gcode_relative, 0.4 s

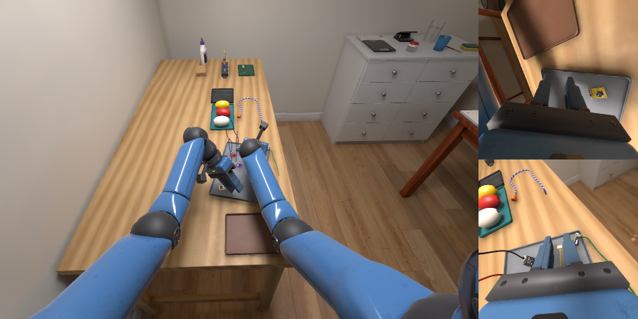R 812 -227 50, 73 -34 -59, -46 -89 -7, 22. L 597 -91 59, -34 -49 -81, 54 60 -59, 30. Camera 110 -14 707, 69 -13 -72, -18 -98 0

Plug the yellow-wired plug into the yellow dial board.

T1 G91 G1 X1.7 Y3.7 Z-8.0 A-3.3 B1.2 C2.5 S22.4
T2 G91 G1 X-11.6 Y14.8 Z73.4 A-14.7 B36.7 C19.2 S29.9
